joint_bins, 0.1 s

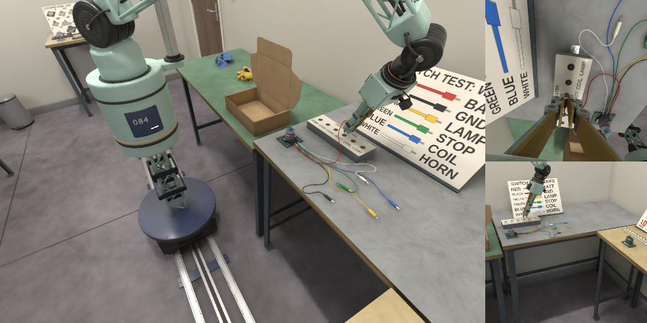R joints -44 63 72 18 64 -147, 590 666 89, -41 0 -91, 0 -100 0, 8. Torso joints 272. Base. Camera 1082 -14 613, -68 31 -67, 47 88 -6

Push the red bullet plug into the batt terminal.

129 128 129 132 127 124 0 128 128 128 128
